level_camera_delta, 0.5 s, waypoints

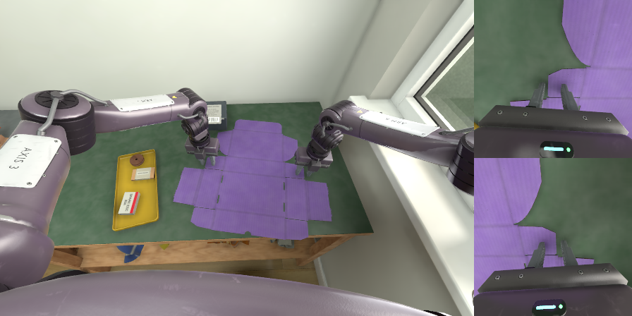R 248 658 403, -7 100 1, 99 7 -9, 32. L -113 658 451, 7 100 0, 98 -7 -16, 32. Base. Head 6 54. Camera 672, 0 81 58, 100 0 0

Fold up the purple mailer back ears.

R485496502500500501499 L514495498500500500499 B500500500
